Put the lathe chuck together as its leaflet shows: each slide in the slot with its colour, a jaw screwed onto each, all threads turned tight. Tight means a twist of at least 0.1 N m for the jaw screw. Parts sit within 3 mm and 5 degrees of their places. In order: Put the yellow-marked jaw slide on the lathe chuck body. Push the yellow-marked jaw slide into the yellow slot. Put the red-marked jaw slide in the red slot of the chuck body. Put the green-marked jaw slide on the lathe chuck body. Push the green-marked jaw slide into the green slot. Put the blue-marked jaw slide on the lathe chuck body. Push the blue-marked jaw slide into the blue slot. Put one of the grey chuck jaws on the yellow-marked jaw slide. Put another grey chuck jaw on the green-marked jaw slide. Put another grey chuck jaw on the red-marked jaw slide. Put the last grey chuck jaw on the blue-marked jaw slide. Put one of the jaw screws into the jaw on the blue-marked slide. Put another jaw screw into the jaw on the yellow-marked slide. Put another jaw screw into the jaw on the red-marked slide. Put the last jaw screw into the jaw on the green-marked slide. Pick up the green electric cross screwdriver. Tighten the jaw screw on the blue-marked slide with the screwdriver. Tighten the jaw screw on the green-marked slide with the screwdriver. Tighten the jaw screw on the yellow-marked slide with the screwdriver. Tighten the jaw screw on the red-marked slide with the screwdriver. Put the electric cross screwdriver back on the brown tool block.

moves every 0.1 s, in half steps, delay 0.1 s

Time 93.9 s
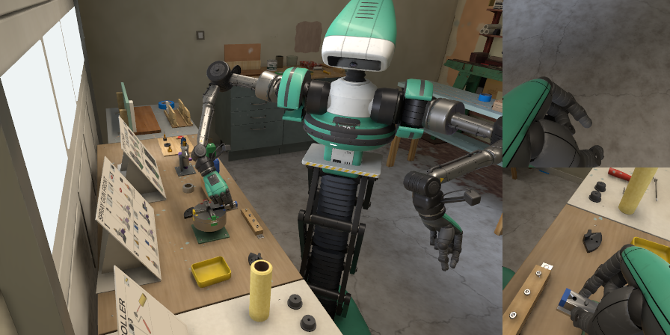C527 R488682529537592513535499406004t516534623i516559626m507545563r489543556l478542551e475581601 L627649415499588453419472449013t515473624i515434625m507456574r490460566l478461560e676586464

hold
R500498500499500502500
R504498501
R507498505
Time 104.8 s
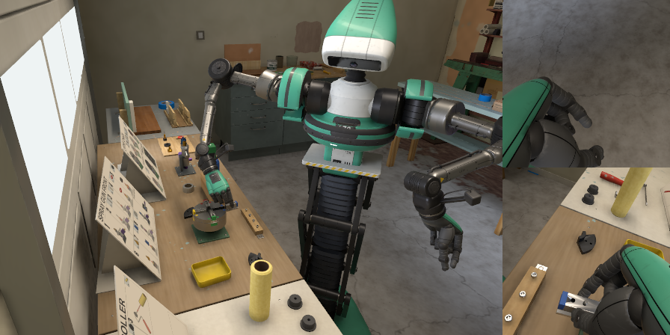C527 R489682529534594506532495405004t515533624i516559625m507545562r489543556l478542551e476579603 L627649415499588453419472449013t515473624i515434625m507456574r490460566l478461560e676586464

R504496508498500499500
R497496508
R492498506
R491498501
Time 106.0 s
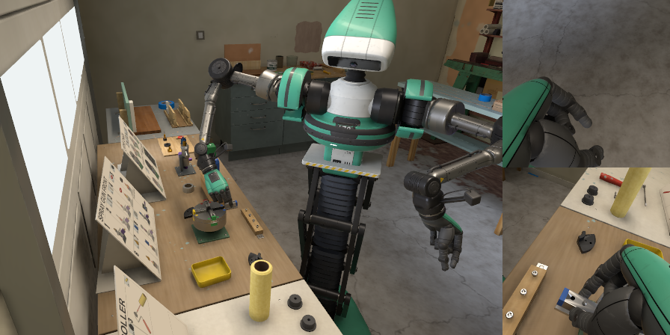C527 R488682530535593506532494405004t518533624i516558625m507545562r489543556l478542551e476578604 L627649415499588453419472449013t515473624i515434625m507456574r490460566l478461560e676586464

hold
hold
R510494501499502502500
R524484504501502503500
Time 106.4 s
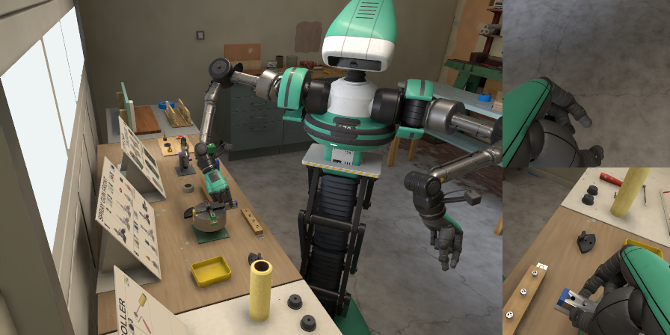C527 R488682530535594505532494405004t517533624i516558625m507545562r489543556l478542551e476578604 L627649415499588453419472449013t515473624i515434625m507456574r490460566l478461560e676586464

R518468502
R497452497
R470458488
R448478480
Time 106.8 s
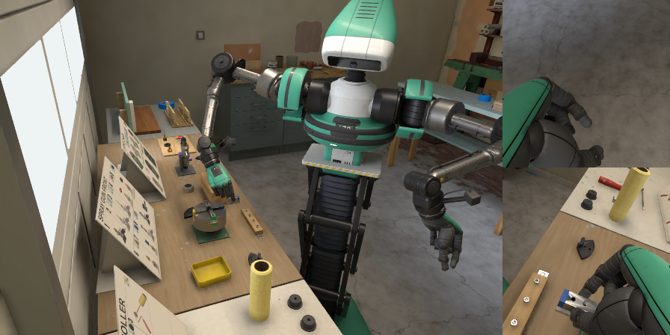C527 R489675530533594506531495405004t516533624i516559625m507545562r489543556l478542551e478574606 L627649415499588453419472449013t515473624i515434625m507456574r490460566l478461560e676586464

R435496473
R433500473
R435498475
R436496476
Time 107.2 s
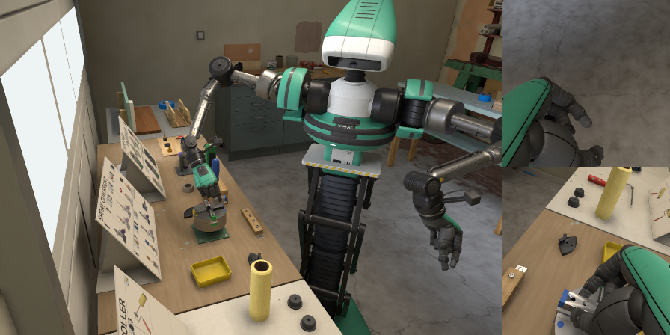C527 R476674525534594506531495405004t516533624i516559625m507545562r489543556l478542551e476577603 L627649415499588453419472449013t515473624i515434625m507456574r490460566l478461560e676586464

R444496478
R453498482
R470498488
R487498494
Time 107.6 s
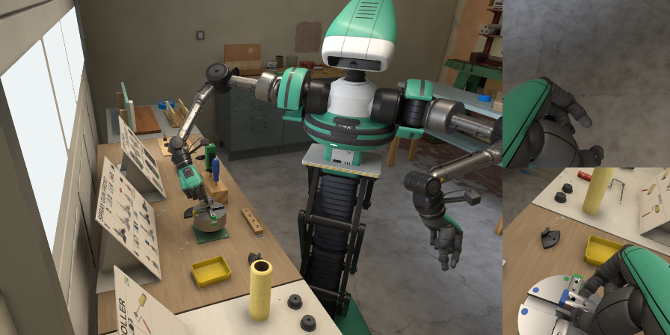C527 R465673520534594506531495405004t516533624i516559625m507545562r489543556l478542551e473582598 L627649415499588453419472449013t515473624i515434625m507456574r490460566l478461560e676586464

R498498499t500515495
hold
hold
R513500506
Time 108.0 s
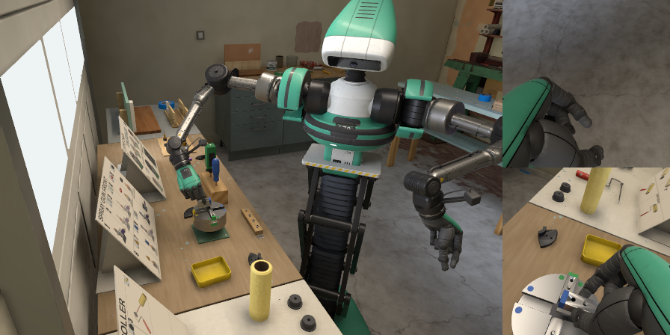C527 R464673520534594506531495405004t515533624i516559625m507545562r489543556l478542551e473583598 L627649415499588453419472449013t515473624i515434625m507456574r490460566l478461560e676586464

R530500512499500502500
R547500518499498502500
R560500523501498503500
R567500526501498503500
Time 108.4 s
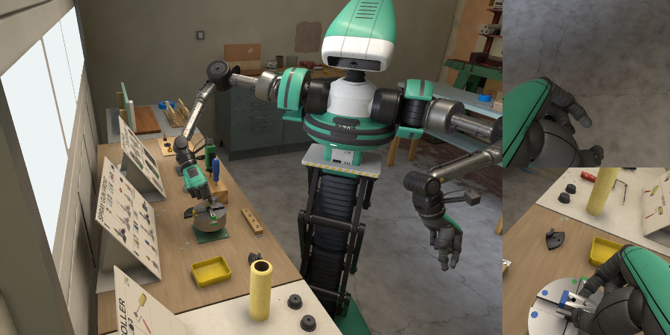C527 R471674523533594506532495405004t515533624i516559625m507545562r489543556l478542551e474580600 L627649415499588453419472449013t515473624i515434625m507456574r490460566l478461560e676586464

R569500526e517474523
R567502526499498502500e517480523
R565506525
R552516520502498501500
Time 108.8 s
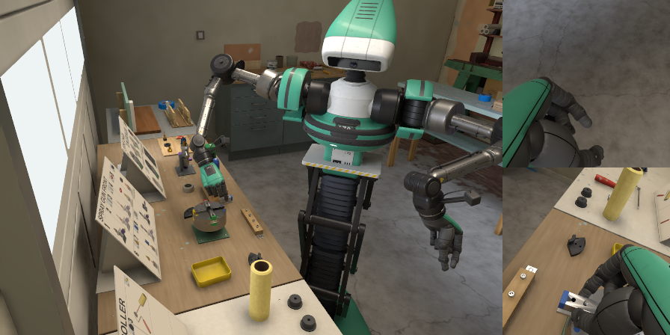C527 R485674528531595507533496406004t515533624i516559625m507545563r489543556l478542551e478574605 L627649415499588453419472449013t515473624i515434625m507456574r490460566l478461560e676586464

R535532514502498501500
R514536507
R500530500
R494518498
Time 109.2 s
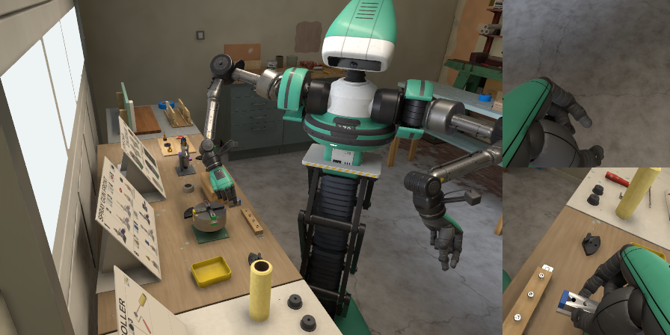C527 R491680531530595508534497406004t515533624i516559625m507545562r489543556l478542551e478575605 L627649415499588453419472449013t515473624i515434625m507456574r490460566l478461560e676586464

hold
hold
hold
hold
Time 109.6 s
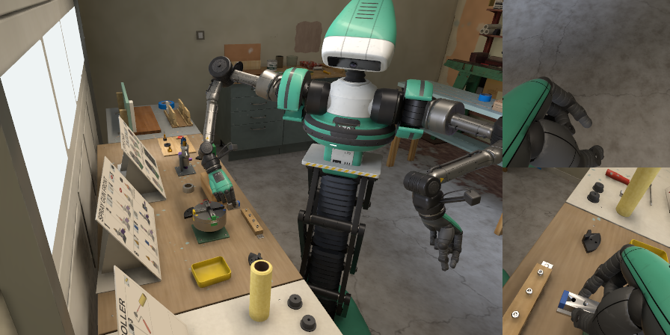C527 R491682531530595507534497406004t515533624i516559625m507545563r489543556l478542551e477576604 L627649415499588453419472449013t515473624i515434625m507456574r490460566l478461560e676586464

hold
R496498499
R492498497
R491496495
R489498494
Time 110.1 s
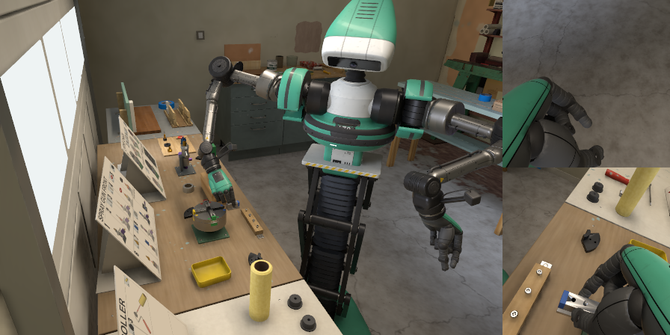C527 R490682530530595507534497406004t515533624i516559625m507545562r489543556l478542551e477577603 L627649415499588453419472449013t515473624i515434625m507456574r490460566l478461560e676586464

R489498496
R491500497
R489500496
R489500496
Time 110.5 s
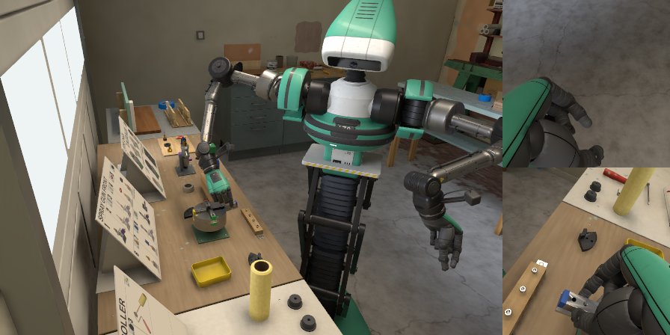C527 R488682529530595508534497406004t515533624i516559625m507545563r489543556l478542551e476577603 L627649415499588453419472449013t515473624i515434625m507456574r490460566l478461560e676586464

R489498496
R491498497
R492498497
hold
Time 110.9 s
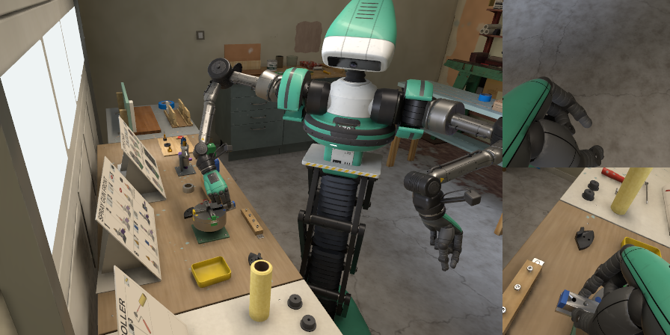C527 R486682528531595508534497406004t515533624i516559625m507545563r489543556l478542551e476578602 L627649415499588453419472449013t515473624i515434625m507456574r490460566l478461560e676586464

hold
hold
R498500499500500500500
hold
hold
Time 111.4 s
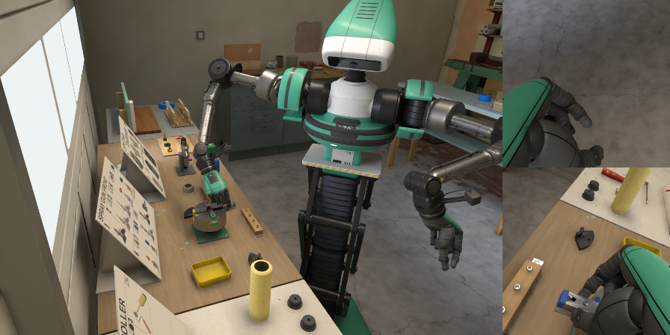C527 R486682528531595508534497406004t515533624i516559625m507545563r489543556l478542551e476578602 L627649416499588453419472449013t515473624i515434625m507456574r490460566l478461560e676586464

hold
hold
R502498501t501512496i502487495
Rt501505499i501494499
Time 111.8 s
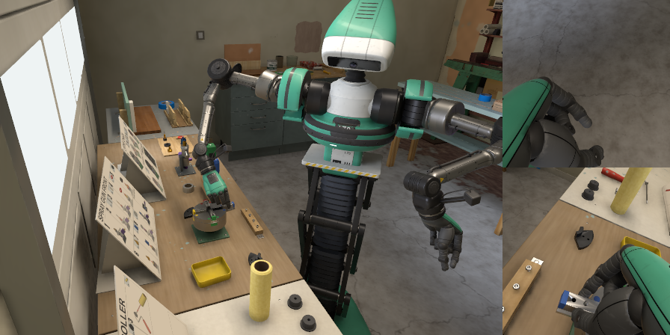C527 R486682528531595508534497406004t515533624i516559625m507545562r489543556l478542551e475579602 L627649415499588453419472449013t515473624i515434625m507456574r490460566l478461560e676586464

Rt500499500i500501500
Rt500499500i500501500
Rt500499500i500502500
Rt500498500i500502500
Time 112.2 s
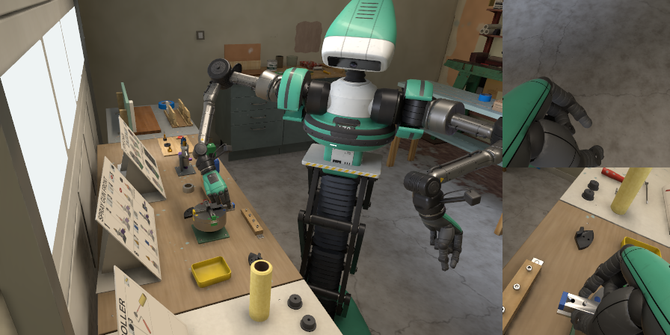C527 R486682528531595508534497406007t514531624i516561626m507545562r489543556l478542551e475578602 L627649415499588453419472449013t515473624i515434625m507456574r490460566l478461560e676586464

Rt500496500i499503500
Ri499503500m500500501
Rt501499500i500503500m500500502r500499502l500500503
Rt501500500m500499507r500498506l501498505
Rm500499504r500498504l501497504
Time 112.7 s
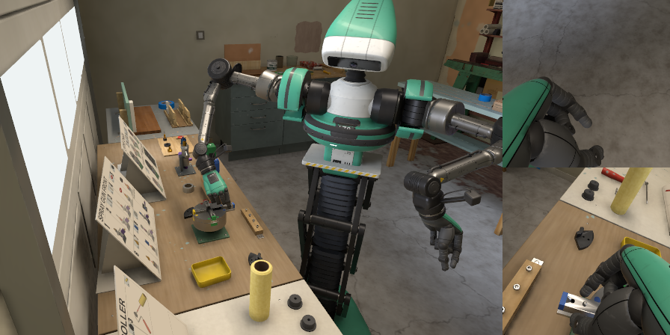C527 R486682528531595508534497406012t515528624i515565626m507545563r490543556l478542552e476578602 L627649415499588453419472449013t515473624i515434625m507456574r490460566l478461560e676586464

Rm500499507r500498506l501498504
Rr500499505l500499504
R511498506t500499500m499500505l500500503
R526498511r500500502
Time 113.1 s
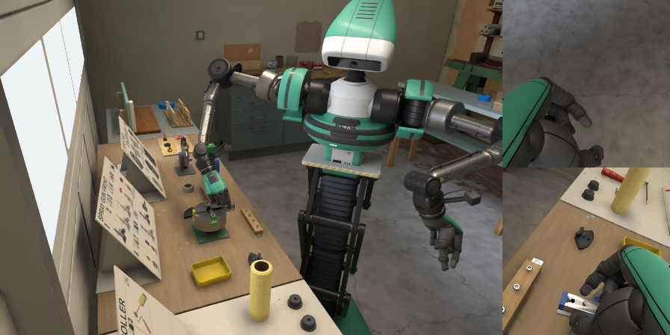C527 R486682528531595508534497406012t515528624i516566626m507543571r490540564l478539558e476578602 L627649415499588453419472449013t515473624i515434625m507456574r490460566l478461560e676586464

R538500519
R540500525m500500501
R526502530i499501499
R507504534
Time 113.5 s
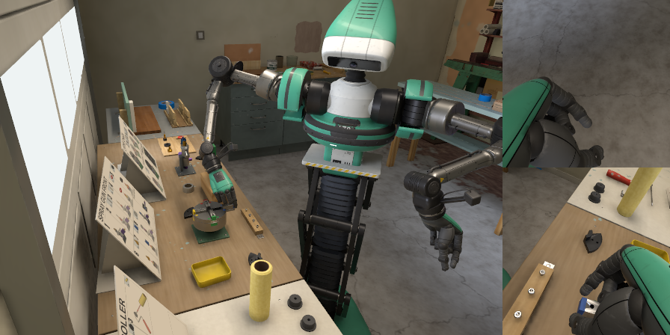C527 R492682532531595508534497406013t515527624i516566626m506544574r490540566l478539559e477576604 L627649415499588453419472449013t515473624i515434625m507456574r490460566l478461560e676586464

R490504522
R483502505
R481500493500500500500
R480500491
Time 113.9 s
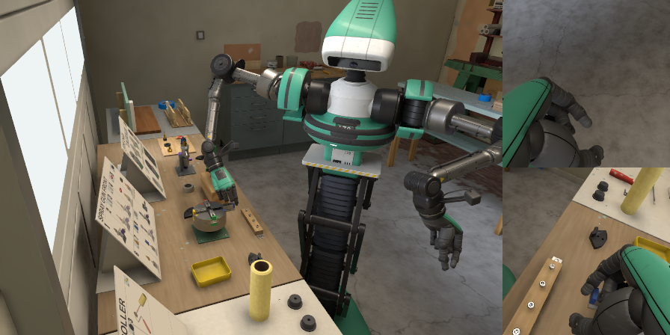C527 R492683536531595507534496406013t515527624i515566625m506544574r490540566l478539559e478575605 L627649416499588453419472449013t515473624i515434625m507456574r490460566l478461560e676586464

R479500493i500500501
R479500493
R479500493
R479500493
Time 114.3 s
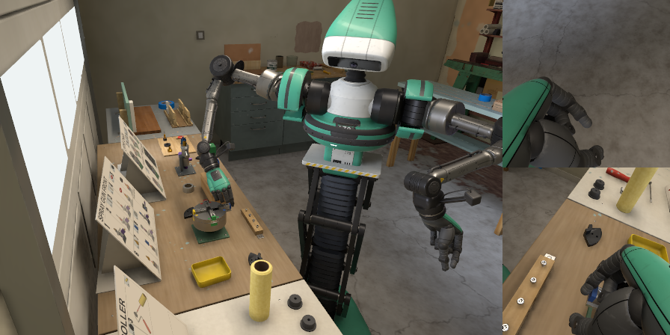C527 R488683534531595507534497406013t515527624i515567626m506544574r490540566l478539559e477576604 L627649415499588453419472449013t515473624i515434625m507456574r490460566l478461560e676586464

R481500493
R482500492
R487500495
hold
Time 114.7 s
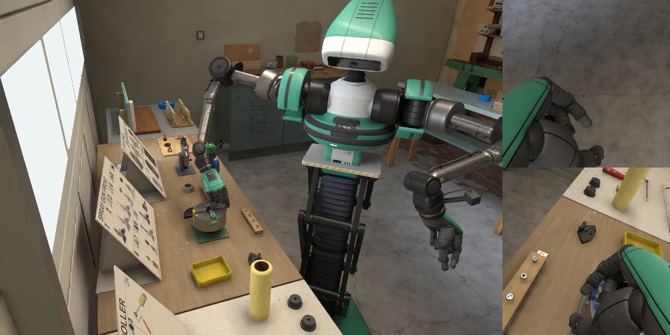C527 R484683533531595507534497406013t515527624i515567626m506544574r490540566l478539559e476577603 L627649415499588453419472449013t515473624i515434625m507456574r490460566l478461560e676586464

hold
R511482504t500501500i499498499
R518466508499496502500t500502500i500495499l501500500
R500460517498484506500t501507499i501492498m500500497r500500498l501500498
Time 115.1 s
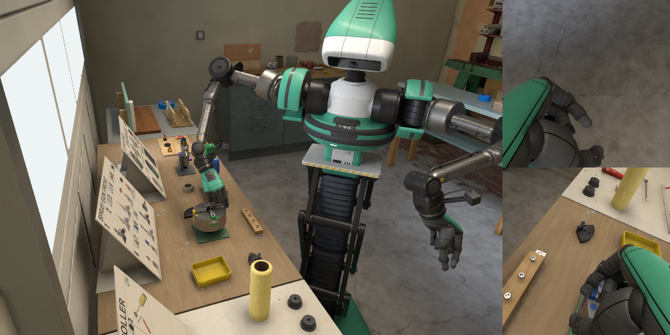C527 R484682533530595507534497406013t515527624i515566626m506544574r490540566l478539559e477576604 L627649415499588453419472449013t515473624i515434625m507456574r490460566l478461560e676586464

R473464522497468509500t501508498i502491498r500500497
R441476528495456513500t500498501i500504501m500500501r500500501l500500501
R422492534493450514500t499495501m500500502e493518495
R412504539491446514500m500500502e488530492
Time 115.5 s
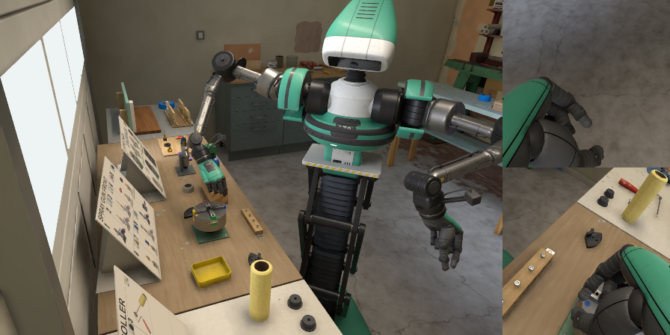C527 R479675537522597510552497415003t516533623i516559624m506543572r490540564l479539558e479572606 L627649416499588453419472449013t515473624i515434625m507456574r490460566l478461560e676586464

R412510541491444514500i499502500
R421526538491446514500
R431544533489448513500
R446554528490454509500
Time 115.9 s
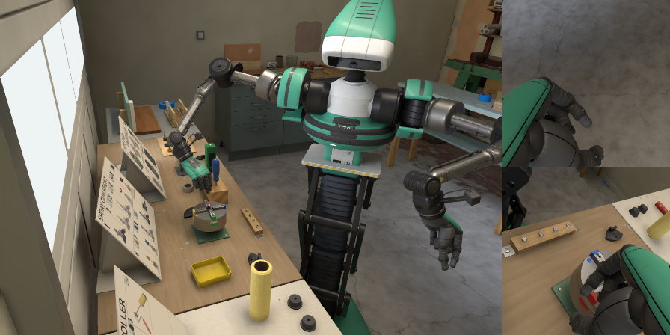C527 R460677545508599508580498441011t515528624i515565625m506543574r490540566l478539560e476579602 L627649416499588453419472449013t515473624i515434625m507456574r490460566l478461560e676586464

R457552521491460507500
R467544516492468506500
R476534513494476506500
R487520508497486503500
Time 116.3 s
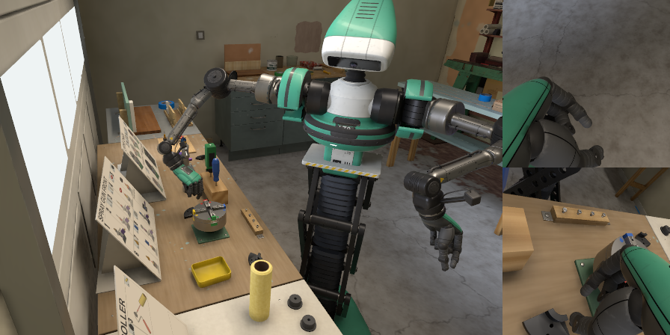C527 R450688549501600502594499466011t515528624i515565625m506543574r490540566l478539560e472587596 L627649415499588453419472449013t515473624i515434625m507456574r490460566l478461560e676586464

R497506503
hold
hold
R502518501
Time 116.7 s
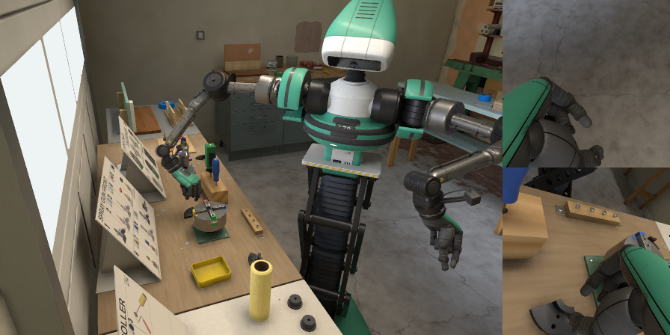C527 R449690550500600500596500472011t515528624i515565625m506543574r490540566l478539560e471589594 L627649415499588453419472449013t515473624i515434625m507456574r490460566l478461560e676586464

R504538499
R505550498
R503548497499502502500
R504542501
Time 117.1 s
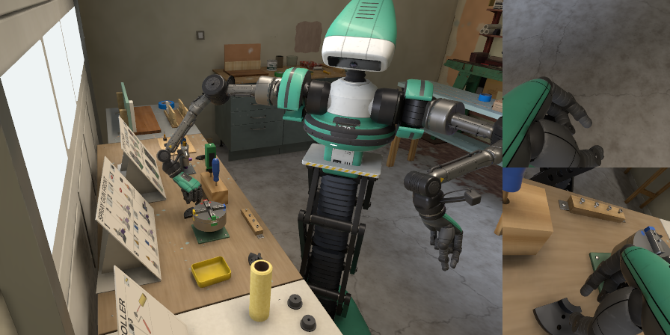C527 R449697550500600500596500472011t515528624i515565625m506543574r490540566l478539560e471593592 L627649415499588453419472449013t515473624i515434625m507456574r490460566l478461560e676586464

R502532501
R500518500
hold
hold
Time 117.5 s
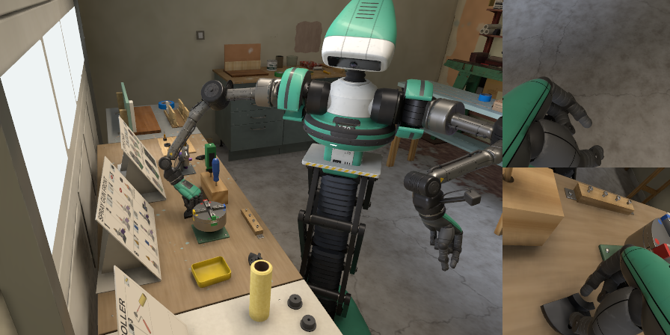C527 R450704550500600500596500471011t515528624i515565625m506543574r490540566l478539560e470597589 L627649415499588453419472449013t515473624i515434625m507456574r490460566l478461560e676586464

hold
Rt500505500i500496500
R502498501501498498500
Ri500495500
Rt500504500i501495500
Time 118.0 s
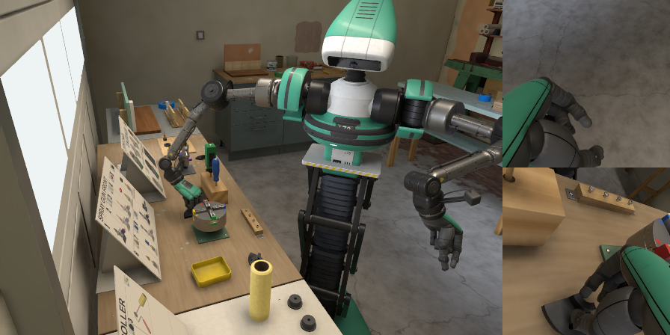C527 R450704550500600500596500472005t515532624i515562625m506543574r490540566l478539560e470597589 L627649415499588453419472449013t515473624i515434625m507456574r490460566l478461560e676586464

Ri501495500
Rt500503500i500499500
Rt500504500i500501500
Rt500502499i500496499
Rt500505498i501491497m500500497r500500498l500500498
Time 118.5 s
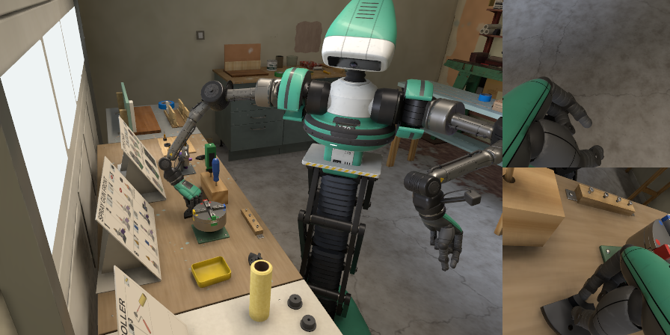C527 R450704550500600500596500472001t515536625i516559626m506543574r490540566l478539560e470597589 L627649415499588453419472449013t515473624i515434625m507456574r490460566l478461560e676586464

Rr500500497l501500497
Rt500506498m500500497
Ri501494498m500500497r500500497l501501497
Rm500500497r500500497
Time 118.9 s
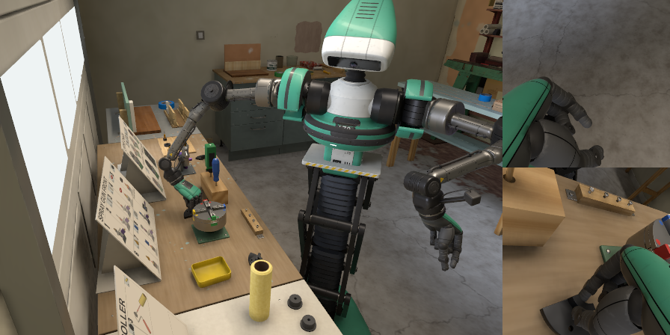C527 R450704550500600500596500472000t515535624i516557625m506544571r490540563l479539557e470597589 L627649415499588453419472449013t515473624i515434625m507456574r490460566l478461560e676586464

Rm500500497l500500498
Rt501507498m500500497r500501497l500500498
hold
Rm500500497r500501498l500501498
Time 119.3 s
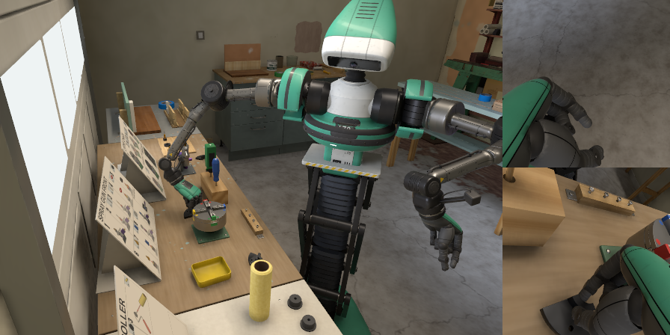C527 R450704550500600500596500472000t515535624i516557625m506544567r490541559l479540554e470597589 L627649415499588453419472449013t515473624i515434625m507456574r490460566l478461560e676586464

Ri501493498r500501498
Rt500508498m500501498
Rm500501498r500501499l500501499
Rr500501499l500501499
R500496500t501509497i502492497
R501476498500498500500r500501499
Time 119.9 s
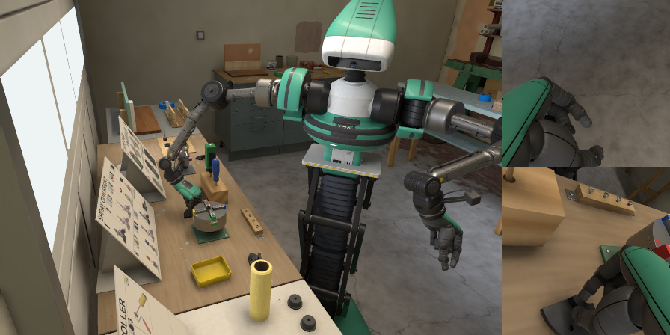C527 R450704550500600500596500472000t515536624i516557625m507545563r490542557l478542552e470597589 L627649415499588453419472449013t515473624i515434625m507456574r490460566l478461560e676586464

R501452496500494500500
R506430489500484500500t501510497i501492497l500500499
R509414480500474500500
R512400470500466500500t502512496i501491497m500500499
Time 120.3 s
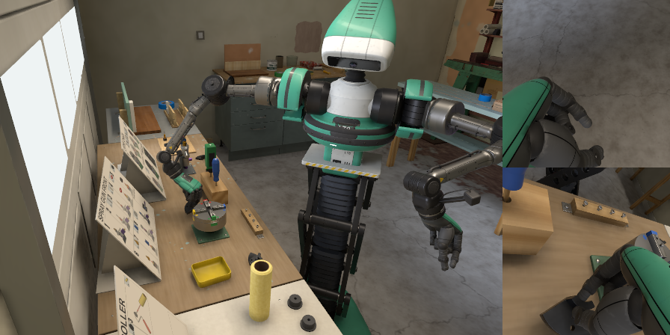C527 R450693549500600500598500480000t515536624i517556625m507545563r490543556l478542551e471592592 L627649416499588453419472449013t515473624i515434625m507456574r490460566l478461560e676586464

R515392463500462500500i501490497
R519392452501462498500
R524404438501460498500
R531440418501462498500
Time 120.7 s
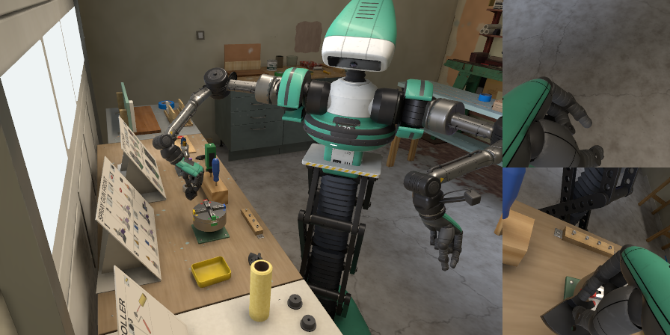C527 R454672541500600500600500507000t514536624i517556625m507545562r490543556l478542551e472586595 L627649416499588453419472449013t515473624i515434625m507456574r490460566l478461560e676586464

R535476404500464500500
R536500409500468500500
R528512427502472501500
R517526457500482500500
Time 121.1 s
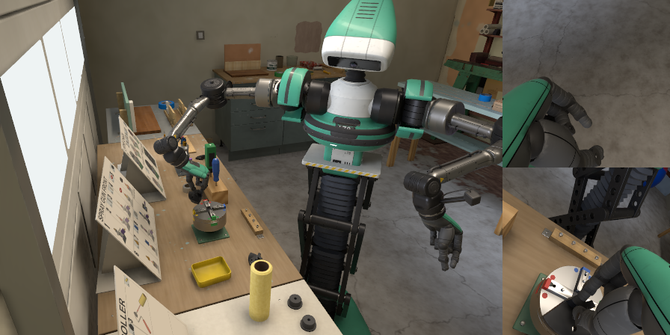C527 R460667523500600500595500531000t514536624i517556625m507545562r490543556l478542551e469594585 L627649415499588453419472449013t515473624i515434625m507456574r490460566l478461560e676586464

R508534484
R503524499t504512496
R501508503500500500500
hold
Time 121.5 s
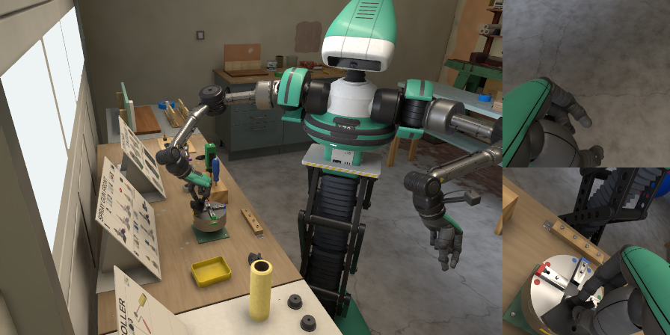C527 R462672519500600500593500537000t515536624i517556625m507545562r490543556l478542551e468599579 L627649415499588453419472449013t515473624i515434625m507456574r490460566l478461560e676586464

hold
R503498499499504502500
R502500501499508502500
R502500501501508503500
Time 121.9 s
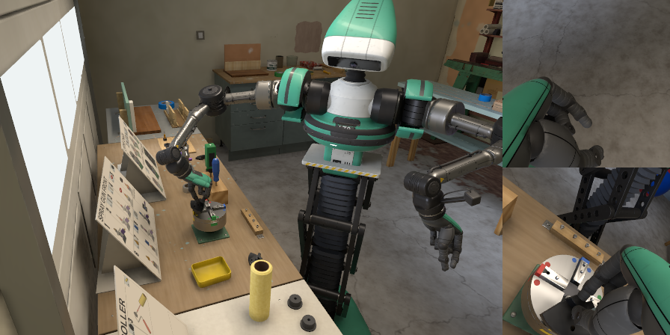C527 R462673519499600500594501535000t515536624i517556625m507545562r490543556l478542551e468599579 L627649415499588453419472449013t515473624i515434625m507456574r490460566l478461560e676586464

R503502503502508501500
R504502501501510503500
R504502501501510503500
R504502501499510502500
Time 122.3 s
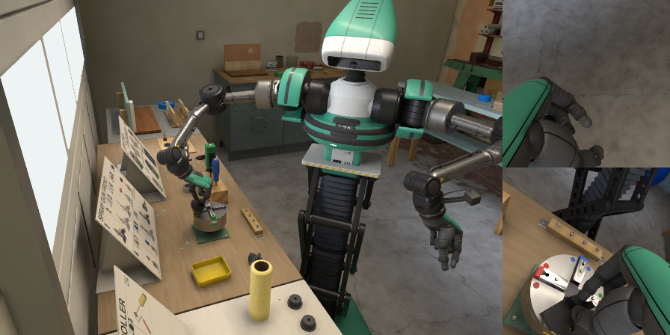C527 R462673519498600501596502529000t516536624i517556625m507545562r490543556l478542551e469598580 L627649415499588453419472449013t515473624i515434625m507456574r490460566l478461560e676586464

R504502501499508502500
R502500501501508503500
R502500501501510503500
R503504503500508500500
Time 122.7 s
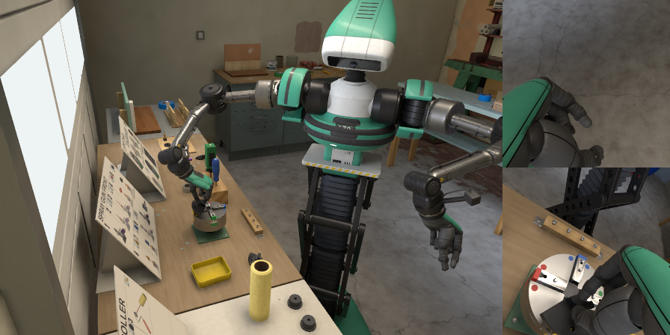C527 R463674519496600502597503523000t516536624i517556625m507545562r490543556l478542551e469598581 L627649415499588453419472449013t515473624i515434625m507456574r490460566l478461560e676586464

R503508503500506500500
R504508501501502498500
R506504502
R506502502501500496500
